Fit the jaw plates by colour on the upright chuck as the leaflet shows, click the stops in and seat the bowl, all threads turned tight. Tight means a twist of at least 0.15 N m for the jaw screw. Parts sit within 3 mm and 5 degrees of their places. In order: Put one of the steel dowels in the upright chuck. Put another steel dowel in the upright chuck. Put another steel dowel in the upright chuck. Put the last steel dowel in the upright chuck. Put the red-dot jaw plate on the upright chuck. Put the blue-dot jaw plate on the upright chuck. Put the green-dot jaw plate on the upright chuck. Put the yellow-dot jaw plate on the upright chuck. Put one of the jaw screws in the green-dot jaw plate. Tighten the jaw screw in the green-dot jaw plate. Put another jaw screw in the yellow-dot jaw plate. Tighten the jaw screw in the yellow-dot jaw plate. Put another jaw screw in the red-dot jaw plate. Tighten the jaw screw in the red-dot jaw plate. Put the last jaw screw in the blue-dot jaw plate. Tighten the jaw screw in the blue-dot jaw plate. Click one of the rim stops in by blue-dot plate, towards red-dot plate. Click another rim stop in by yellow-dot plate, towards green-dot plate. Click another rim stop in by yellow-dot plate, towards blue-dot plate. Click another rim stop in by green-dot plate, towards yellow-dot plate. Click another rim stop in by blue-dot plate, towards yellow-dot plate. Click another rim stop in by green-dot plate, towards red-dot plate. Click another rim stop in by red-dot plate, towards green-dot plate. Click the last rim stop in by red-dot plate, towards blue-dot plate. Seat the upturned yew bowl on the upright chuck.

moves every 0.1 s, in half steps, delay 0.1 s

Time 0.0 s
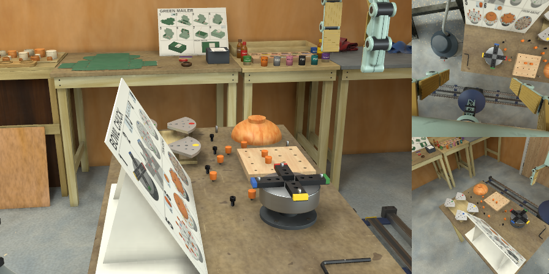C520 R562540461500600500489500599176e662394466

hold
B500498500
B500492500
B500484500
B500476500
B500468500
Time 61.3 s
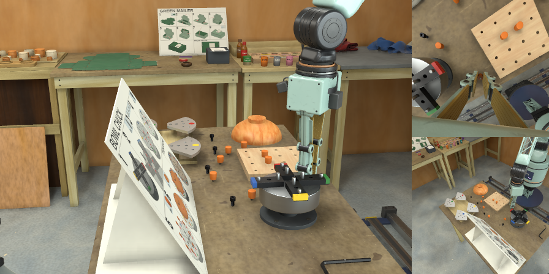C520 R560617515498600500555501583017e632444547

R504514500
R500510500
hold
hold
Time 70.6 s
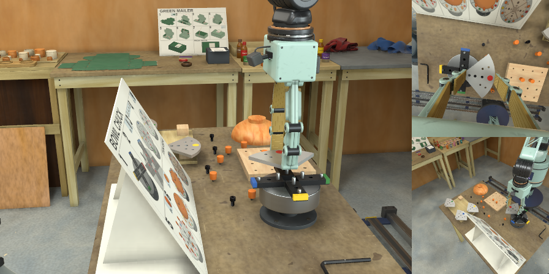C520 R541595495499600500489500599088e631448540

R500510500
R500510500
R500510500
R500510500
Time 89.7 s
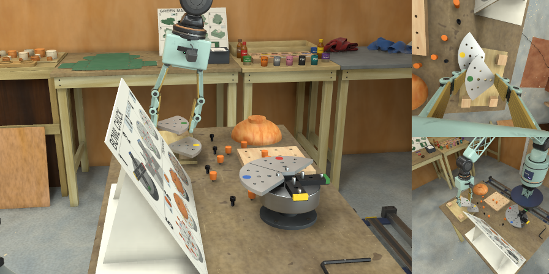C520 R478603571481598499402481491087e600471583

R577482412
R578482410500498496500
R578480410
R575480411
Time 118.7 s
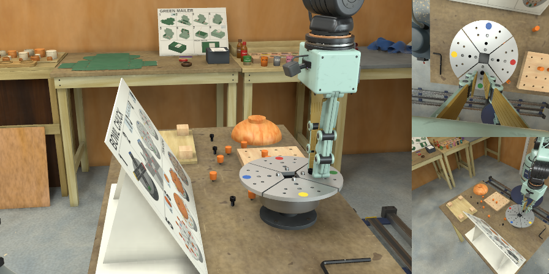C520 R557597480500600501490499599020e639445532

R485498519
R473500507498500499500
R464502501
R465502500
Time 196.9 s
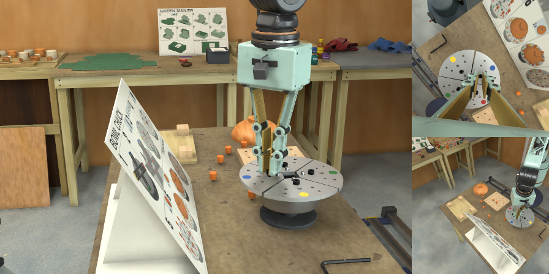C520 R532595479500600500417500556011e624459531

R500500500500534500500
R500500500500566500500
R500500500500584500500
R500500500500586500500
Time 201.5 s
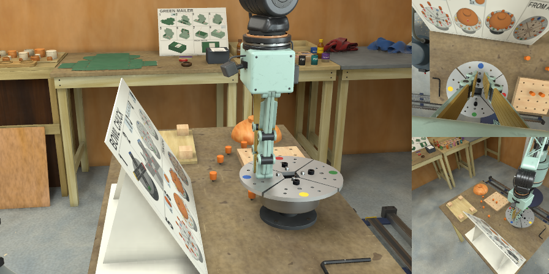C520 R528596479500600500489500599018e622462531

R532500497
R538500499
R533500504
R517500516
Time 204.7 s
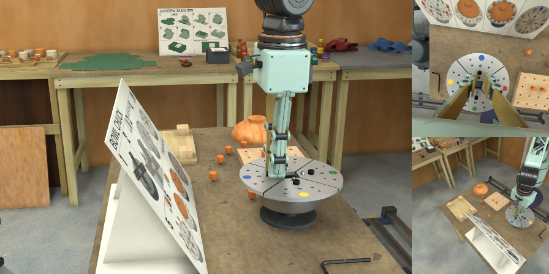C520 R534596480499600500489500599019e626457532

R470502499
R483502494
R496502489501486503500
R502500490500454500500
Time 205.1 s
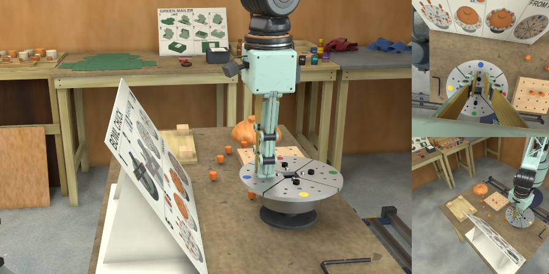C520 R529597479500600500489500599018e622462531

R504500491500430500482
R502500495500446500500
R501500498500476500500
hold
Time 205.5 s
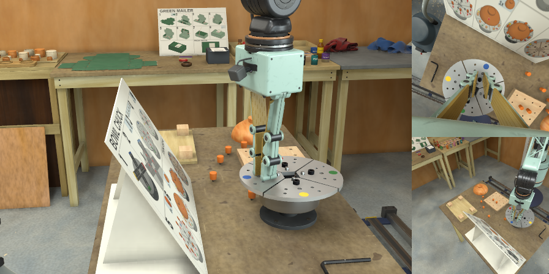C520 R529597478500600500455500589013e622462530

hold
hold
R499498502499530502500
R498498505499558502500
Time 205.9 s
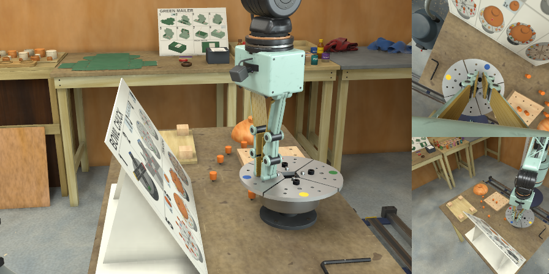C520 R529597477500600500454500589012e622462530

R498498505500570500500
R499498506501568498500
R500500504503552499500
R500500504502534501500
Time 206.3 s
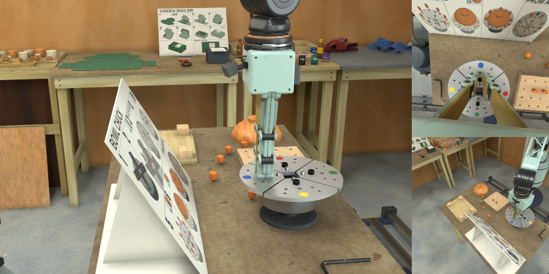C520 R529597479500600499500501600012e622462531

R501500503500524500500
R501500503500522500500
R501500503500522500500
R501500503500526500500
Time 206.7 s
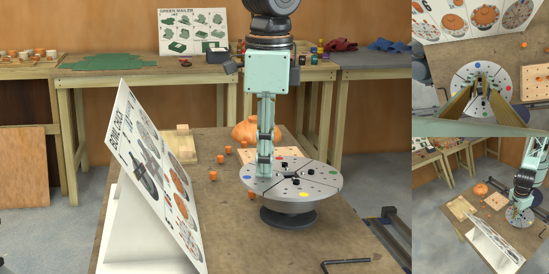C520 R529597479500600500518500598011e622461531

R500500504500542500500
R502500505501558498500
R502500505501568498500
R504502506500566500500
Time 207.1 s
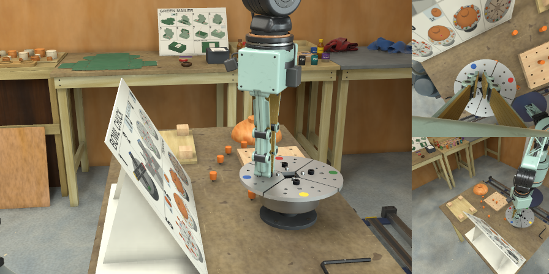C520 R529596480500600500549500587011e622461532

R503502503502544501500
R499500497501482498500
hold
R498500499
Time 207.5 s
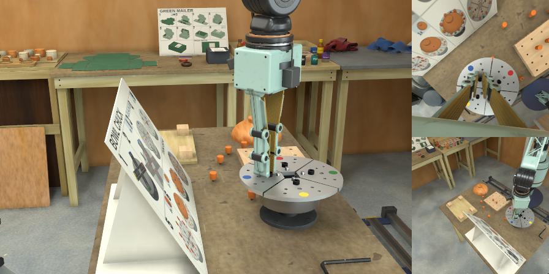C520 R530596480501600500559499581012e622461532

hold
hold
R501500503502516501500
R501500503501532503500
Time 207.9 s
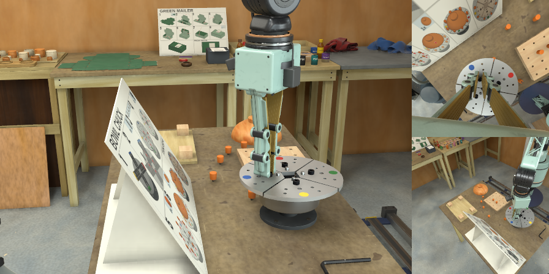C520 R530596480501600500558500581011e622461532

R501500503501526503500
hold
R500500500
hold
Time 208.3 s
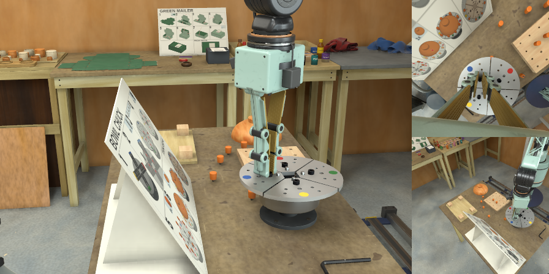C520 R530596481500600500569500572012e623460532

R500500500499500502510
R500500500499500502508
hold
hold
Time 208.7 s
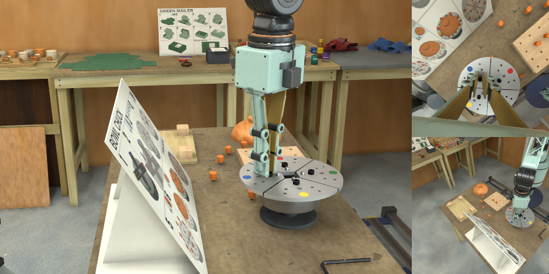C520 R530596481499600500569501572018e623460532

R500496500
R504482502502500501500
R507466503
R524464511505496504500
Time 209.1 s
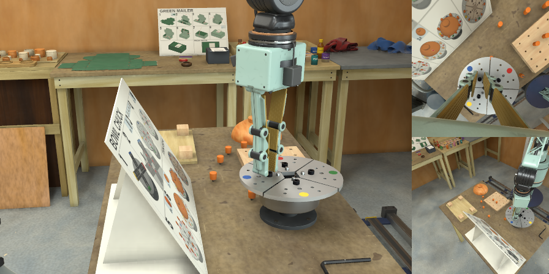C520 R530594481498600500569501572020e624459532

R541478521507494508500
R569492531512490512500
R587496541516486518510
R600498545519484522500
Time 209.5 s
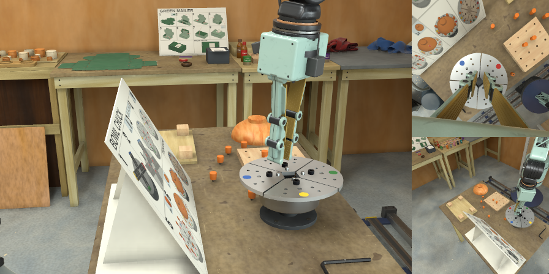C520 R540590486491599505565502576020e633449534

R606498548522482523500
R605502549522482523500
R602508550522482525500
R586520552519486522500
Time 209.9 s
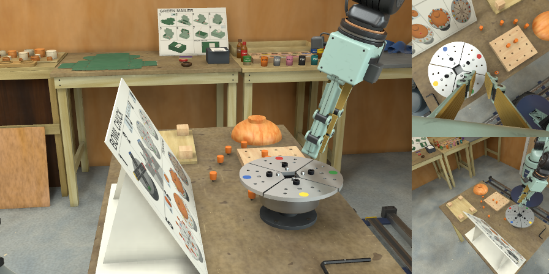C520 R561591496472595515554503584030e653433535

R568530548518488519500
R541544545515490516500
R520554539513490515500
R501562536511490514500
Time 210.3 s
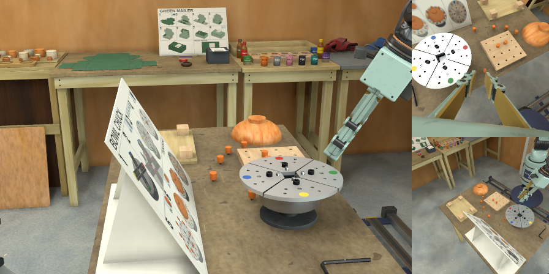C520 R573597506456588520546502589030e663428534

R491566531509492513500
R483560523508492512500
R480548515
R485530509503498503500
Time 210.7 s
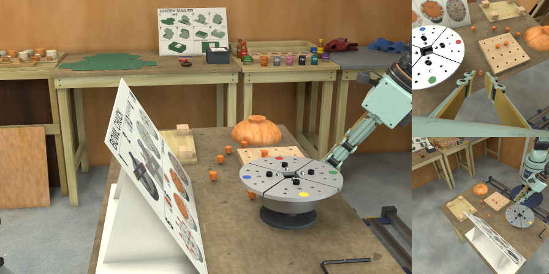C520 R571610511448582522540501592030e657434528

R491512505
hold
hold
hold
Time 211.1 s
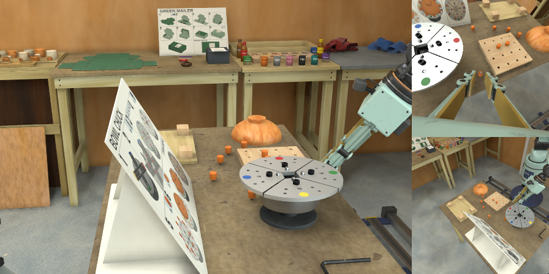C520 R569613512447582523540501592030e653438526

R492512503
R486522507
R482526510
R486520507
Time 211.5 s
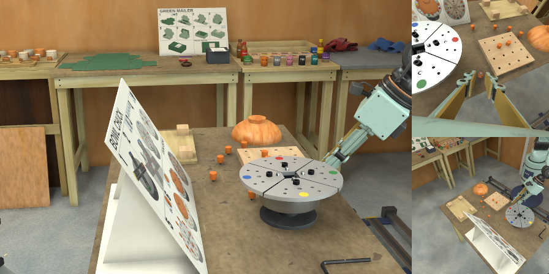C520 R567616513447582523540500592030e651439526

R489514504
R492512503
R497506503
R497504501
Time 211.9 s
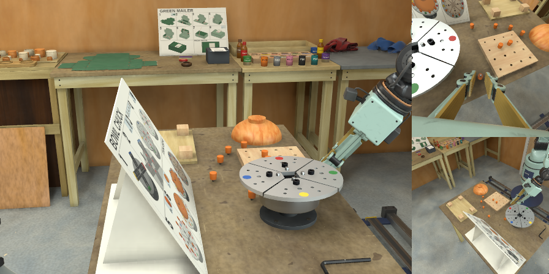C520 R565619514447582523540500592030e648442525

hold
hold
R500502500500500500470
hold
hold
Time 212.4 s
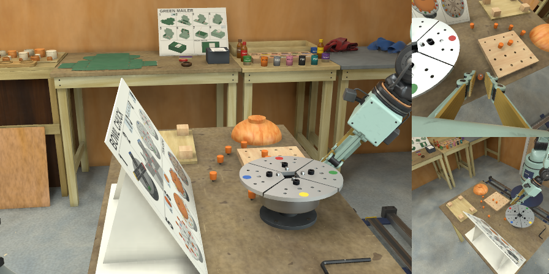C520 R565619514447582523540501592030e648442525

hold
hold
hold
R500498500
R500492500499500497500
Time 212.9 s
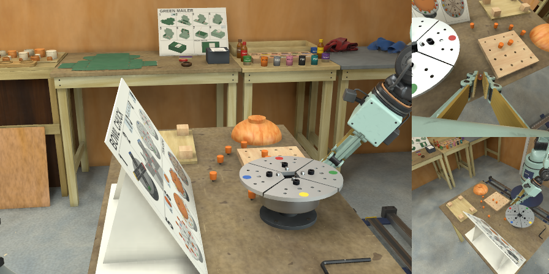C520 R565619514447582523540500592015e647442525

R499484502498500495500
R501486503496500489500
R499492502493500486500
R497496501493500481500
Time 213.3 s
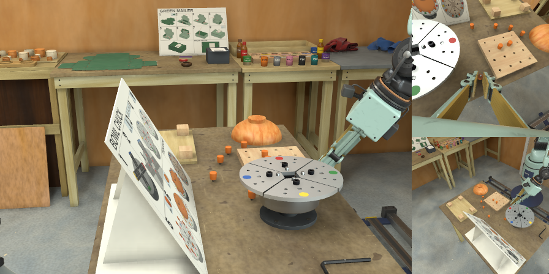C520 R565617514450584522540500592015e648440528

R496496500490500478500
R497496503488500477500
R495496502488500477500
R496496500488500477500
